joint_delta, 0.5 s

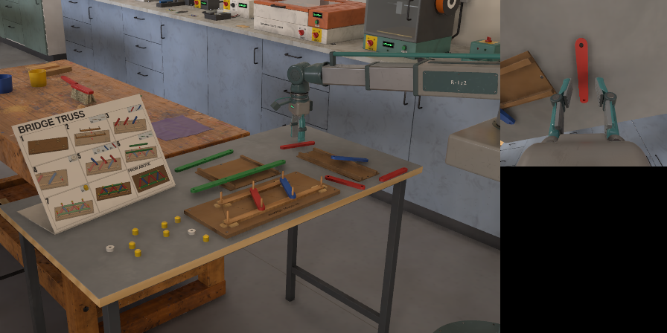R joints -13 83 142 145 0 -83 -61, 773 163 42, 0 0 -100, 96 -29 0, 40. Torso joints 671. Base. Camera -704 1674 790, 70 -61 -38, -65 -76 1

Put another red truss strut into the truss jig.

R499487501501500514500500
